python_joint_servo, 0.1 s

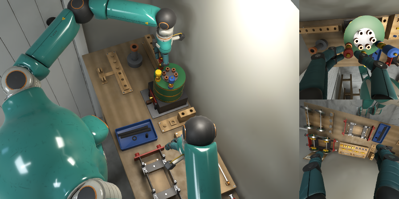R joints 126 98 -73 120 128 -109 -34, 295 -302 405, 1 -1 -100, 0 100 -1, 126, tips 0 -75 146, 12 74 147, -12 74 147. L joints 109 46 -81 75 -75 92 -60, 541 114 251, 0 1 -100, -37 -93 -1, 23, tips 0 21 145, 12 -20 146, -12 -20 147. Torso joints 473. Base. Camera 30 -445 1277, 31 38 -87, 80 -61 2
right.servo_j([2.193, 1.714, -1.280, 2.103, 2.240, -1.901, -0.591])
right.gripper.move(0.126)
right.move_thumb(0.000, -0.075, 0.146)
right.move_index(0.012, 0.074, 0.147)
right.move_middle(-0.012, 0.074, 0.147)
left.servo_j([1.907, 0.802, -1.419, 1.312, -1.315, 1.605, -1.039])
left.gripper.move(0.023)
left.move_thumb(0.000, 0.021, 0.145)
left.move_index(0.012, -0.020, 0.146)
left.move_middle(-0.012, -0.020, 0.147)
torso.move(0.473)
base.move(0.000, 0.000, 0.000)

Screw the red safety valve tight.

left.servo_j([1.929, 0.800, -1.460, 1.305, -1.290, 1.583, -0.525])
left.gripper.move(0.024)
left.move_middle(-0.012, -0.019, 0.147)
